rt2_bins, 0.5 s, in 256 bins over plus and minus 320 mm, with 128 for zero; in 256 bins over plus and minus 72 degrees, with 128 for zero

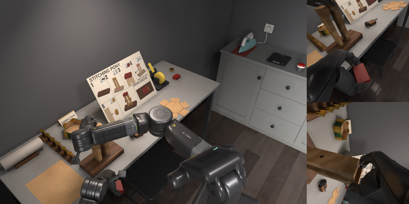R 595 -252 201, -13 -82 -56, 99 -16 1, 40, tips 15 20 124, 23 74 125, 7 74 125, -10 43 56, -22 42 51. L 414 -119 65, -24 -29 -93, -77 64 0, 47, tips 15 -16 125, 24 -78 125, 6 -78 125, -10 -43 56, -22 -42 51. Base. Camera -31 342 1000, 40 -68 -61, -86 -51 0

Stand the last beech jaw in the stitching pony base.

0 129 128 125 127 129 128 190 128 128 128 128 128 128 128 128 128 128 128 128 128 128 128 128 128 128 128 128 128 169 128 128 128 128 128 128 128 128 128 128 128 128 128 128 128 128 128 128
